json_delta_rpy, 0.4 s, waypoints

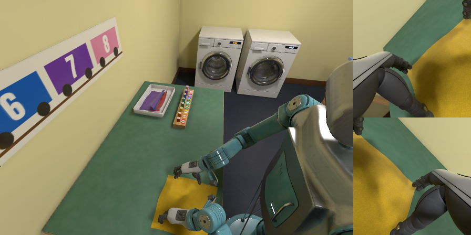R 468 -63 42, 4 -1 -100, 100 -3 4, 96, tips 16 -12 123, 21 106 124, 4 106 125. L 473 133 43, 4 0 -100, -100 2 -4, 96, tips 15 12 123, 22 -106 124, 4 -106 126. Base. Camera 420 374 818, 17 -73 -66, -97 -24 1

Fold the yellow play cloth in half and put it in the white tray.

{"right": {"position": {"x": 0.4, "y": 0.8, "z": -27.1}, "rotation": {"roll": 0.1, "pitch": -0.1, "yaw": 0.0}, "thumb": {"thumb_x": 0.1, "thumb_y": -0.1, "thumb_z": 0.0}, "index": {"index_x": -0.1, "index_y": 0.0, "index_z": 0.2}, "middle": {"middle_x": 0.0, "middle_y": 0.2, "middle_z": 0.0}}, "left": {"position": {"x": 0.4, "y": 0.4, "z": -26.5}, "thumb": {"thumb_x": 0.1, "thumb_y": 0.6, "thumb_z": -0.4}, "index": {"index_x": -0.1, "index_y": -0.1, "index_z": 0.0}, "middle": {"middle_x": 0.1, "middle_y": -0.2, "middle_z": 0.0}}, "base": {"forward": 0.0, "left": -0.3, "turn_left": 0.0}}
